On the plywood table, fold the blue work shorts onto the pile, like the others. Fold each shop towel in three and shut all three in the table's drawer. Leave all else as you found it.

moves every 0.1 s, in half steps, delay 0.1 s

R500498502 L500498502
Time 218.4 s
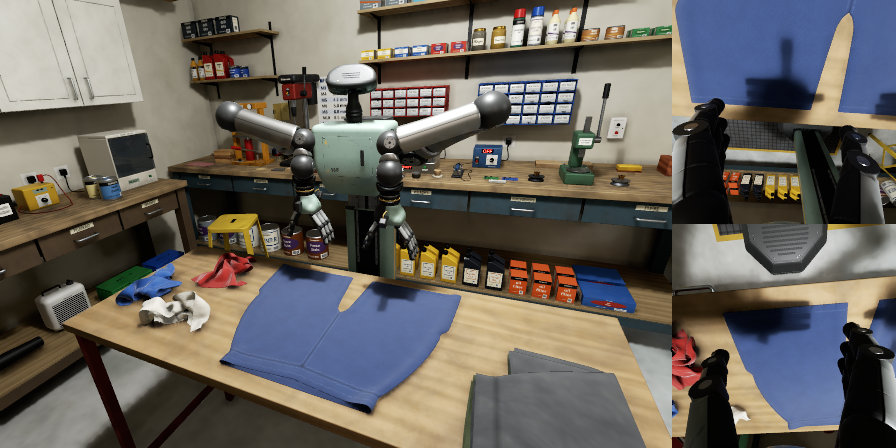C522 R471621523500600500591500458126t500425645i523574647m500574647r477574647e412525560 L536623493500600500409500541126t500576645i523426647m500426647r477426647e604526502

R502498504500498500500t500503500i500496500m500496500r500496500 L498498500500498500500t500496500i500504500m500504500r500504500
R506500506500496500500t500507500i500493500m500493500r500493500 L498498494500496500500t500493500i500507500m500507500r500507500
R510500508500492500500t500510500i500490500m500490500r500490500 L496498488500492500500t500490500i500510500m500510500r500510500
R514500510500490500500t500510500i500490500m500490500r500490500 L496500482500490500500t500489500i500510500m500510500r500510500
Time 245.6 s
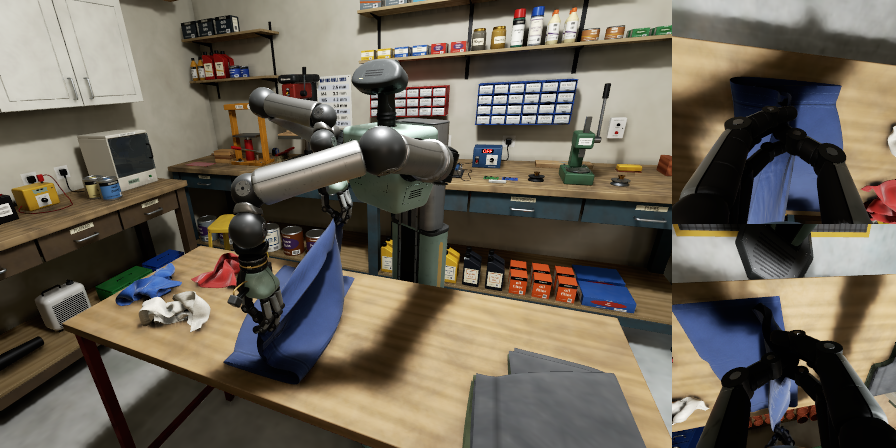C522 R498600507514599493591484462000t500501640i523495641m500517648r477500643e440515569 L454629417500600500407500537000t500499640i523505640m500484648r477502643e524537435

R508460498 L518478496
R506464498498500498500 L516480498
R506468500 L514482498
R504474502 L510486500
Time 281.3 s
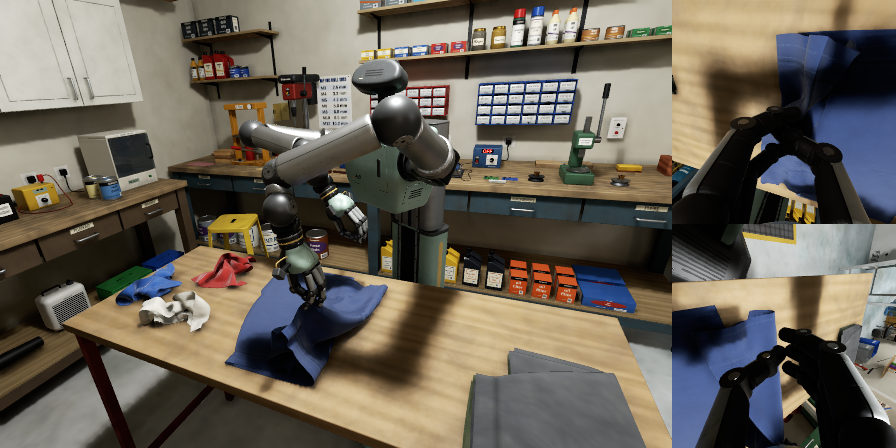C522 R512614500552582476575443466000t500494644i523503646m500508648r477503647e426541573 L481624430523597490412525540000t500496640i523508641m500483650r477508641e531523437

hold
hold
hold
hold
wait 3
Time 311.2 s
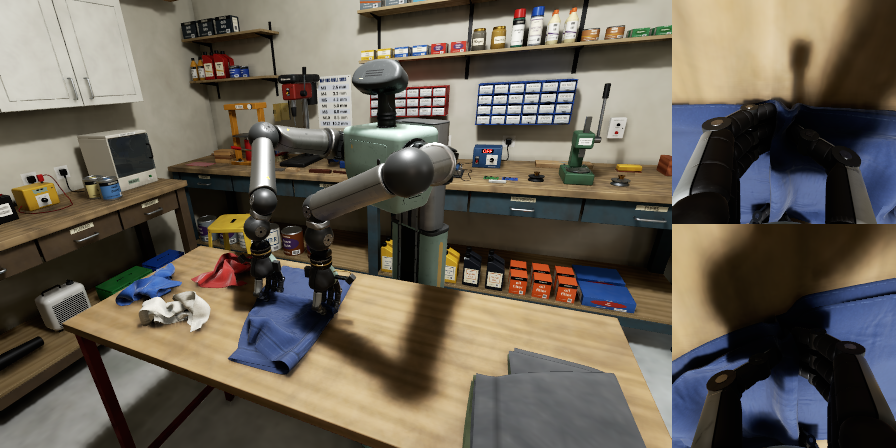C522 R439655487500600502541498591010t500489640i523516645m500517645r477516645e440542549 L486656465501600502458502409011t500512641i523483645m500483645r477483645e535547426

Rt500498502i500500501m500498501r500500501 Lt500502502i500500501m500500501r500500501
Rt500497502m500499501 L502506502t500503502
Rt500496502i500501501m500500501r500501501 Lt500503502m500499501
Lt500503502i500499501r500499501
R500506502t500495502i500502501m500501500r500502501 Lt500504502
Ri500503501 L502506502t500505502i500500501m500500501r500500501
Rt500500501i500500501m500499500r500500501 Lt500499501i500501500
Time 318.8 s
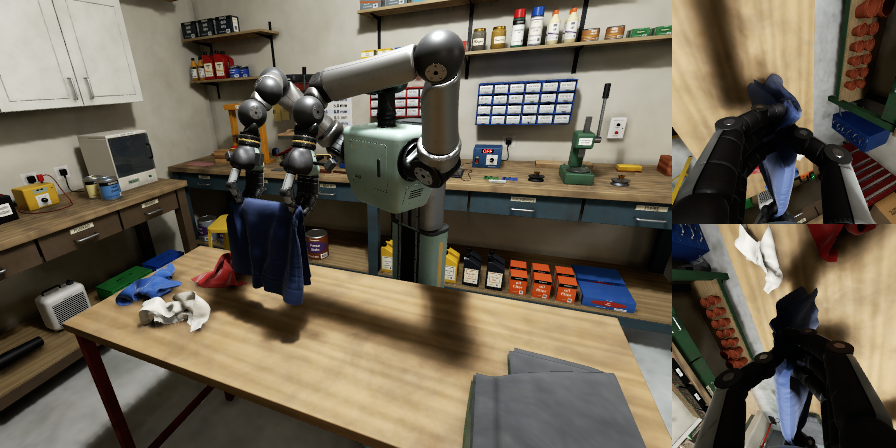C522 R431574485479594473556534575003t500493642i523508645m500513646r477507644e448500580 L471574456480594473444466424003t500507643i523492646m500486647r477491645e554494451

R472490494496516504500m500490497 L454488473494516504500
R476492494494516504500 L456492475496516506500
R476492496494516506500 L456492477496516506500
R474494496496516506500i500496499 L456492477494516506500
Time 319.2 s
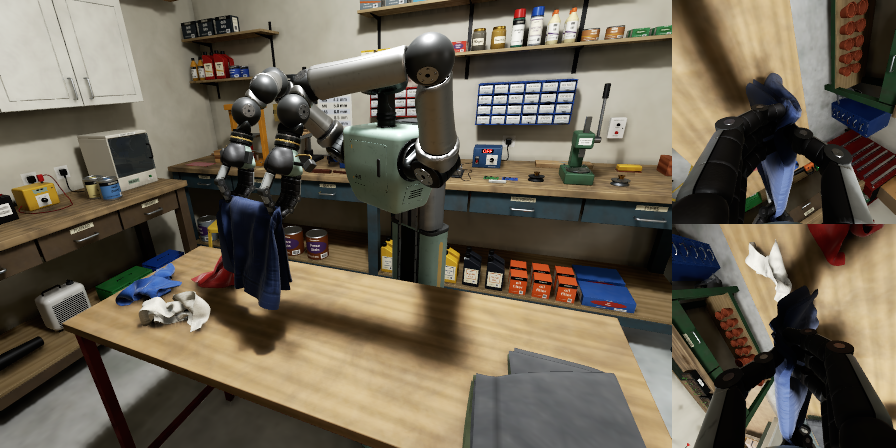C522 R424572483473592472564538567002t500493642i523508645m500513646r477507644e448501578 L460572449474592472436462433003t500507643i523492646m500486647r477491645e550495451

R476494494496518506500 L454494477494518506500
R476494494496518506500 L452494475496518506500
R476494492496516504500t500510495r500497499 L454494475496516506500
R476494492494516504500 L454494477496516506500
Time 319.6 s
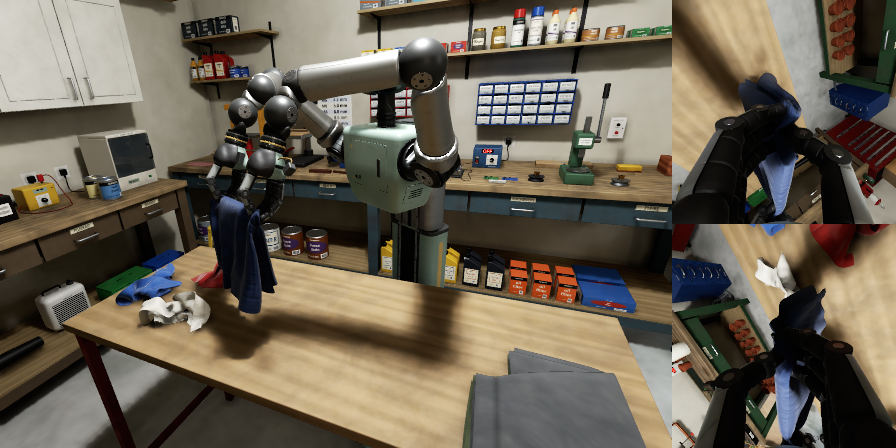C522 R418571481466590473570543557002t500493642i523507645m500513646r477507644e449501575 L449571443467590473430457443003t500507643i523492646m500486647r477491645e546498450

R478494494494516506500 L454494479496516506500
R478494494496516506500 L454494479496518506500
R478494492496516506500 L454492479496518506500
R478494490496518506500 L452494479496516506500
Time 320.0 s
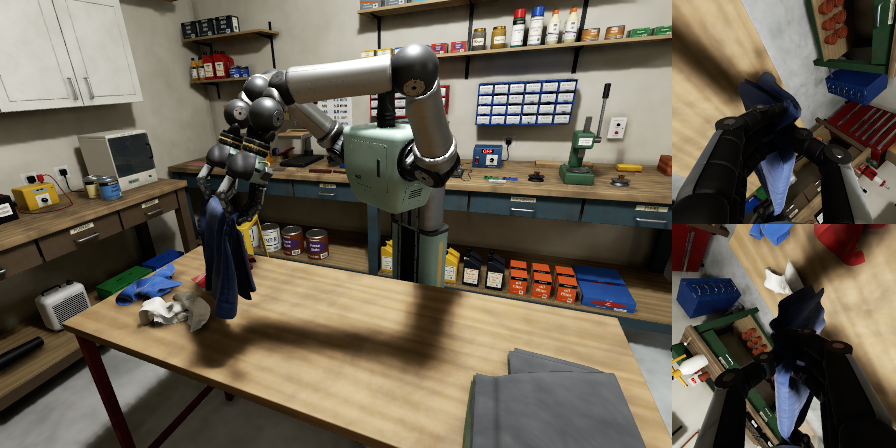C522 R412570479460588475575547547002t500493642i523507645m500513646r477507644e450502571 L439570437461589475425453453003t500507643i523492645m500486647r477491645e541500450

R480494490498518506500 L454494481496516508500
R480494492498516506500 L456494481496516508500e472526488
R482494492496514506500 L460492483498514506500e472528488
R486496494498510506500 L468494487498510504500
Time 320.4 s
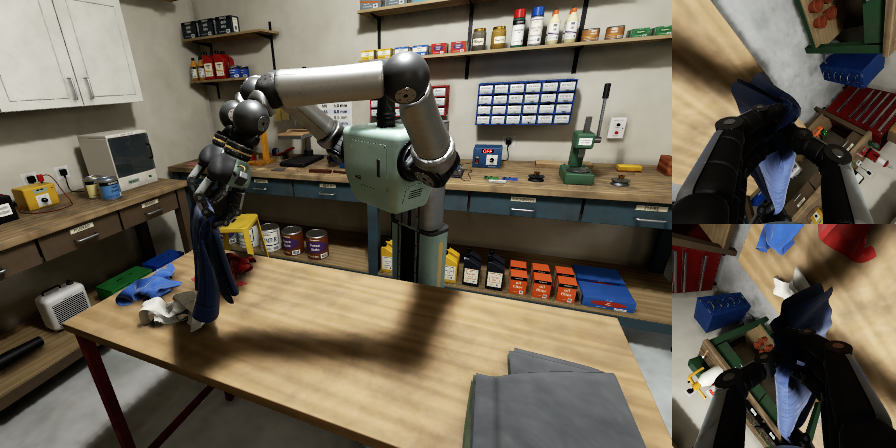C522 R407569477454586479578551536002t500493642i523507645m500513646r477506644e453503566 L428569432454586478422449464003t500507643i523492645m500486647r477491645e537504448

R490496498498508504500 L478494494498508504500
R494496502498506502500 L488496498498506502500
hold
hold
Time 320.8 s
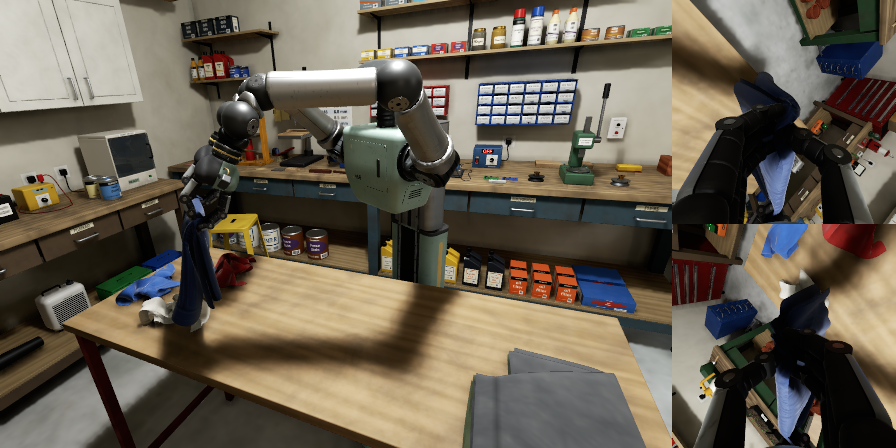C522 R404569475450584481579554531002t500493642i523507645m500513646r477506644e454504563 L422569429451585480421447469003t500507643i523492645m500486647r477491645e533506448

L502496504500500502500
hold
hold
hold
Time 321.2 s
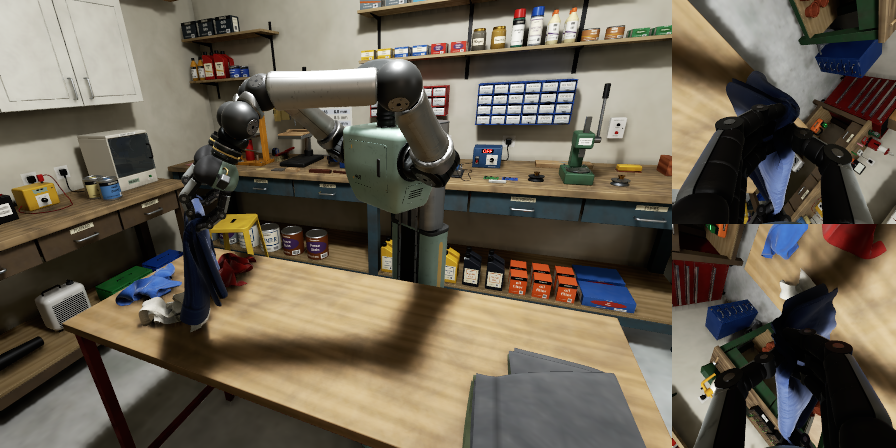C522 R404569475450584481579554530002t500493642i523507645m500513646r477506644e454504562 L422569429450585480421447469003t500507643i523492645m500486647r477491645e534507448

hold
hold
hold
hold
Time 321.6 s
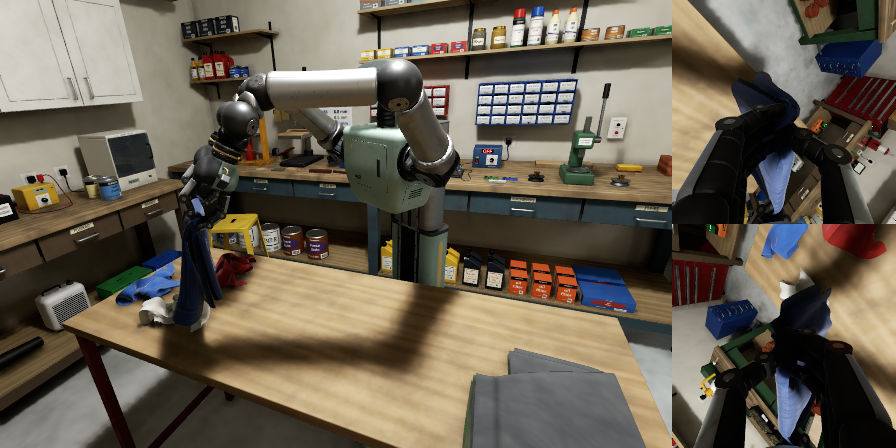C522 R404569475450584481579554530002t500493642i523507645m500513646r477506644e454504562 L422569429450585480421447469003t500507643i523492645m500486647r477491645e534507447

hold
hold
hold
hold
